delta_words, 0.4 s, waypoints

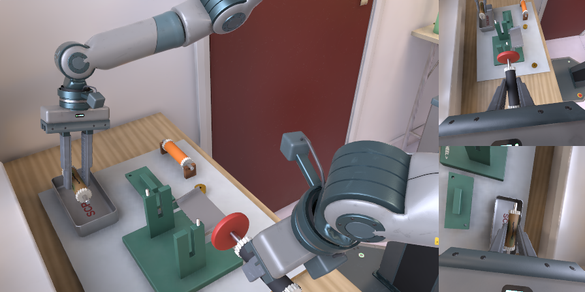R -314 580 695, -9 94 -32, -80 -26 -54, 27. L 55 466 376, -28 87 40, 83 0 56, 27. Base. Camera 1428, -1 58 82, 100 1 0

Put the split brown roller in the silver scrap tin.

R right 1 down 2 tipaway 0 close 27 L up 1 tipaway 0 close 27 B500500500
